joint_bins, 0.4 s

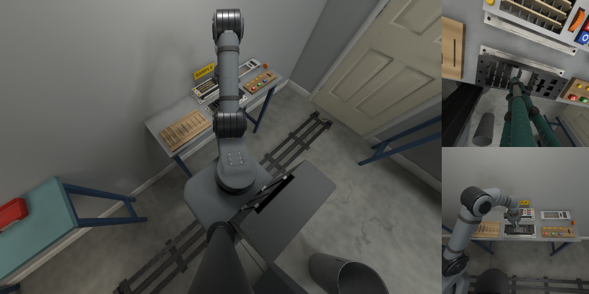R joints 32 6 46 97 -11 43 -109, 509 -328 78, 0 0 -100, 87 -49 0, 7. Torso joints 864. Base. Camera -13 130 799, 32 -27 -91, -64 -77 0

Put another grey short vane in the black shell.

128 128 131 128 129 124 129 1 128 128 128 128
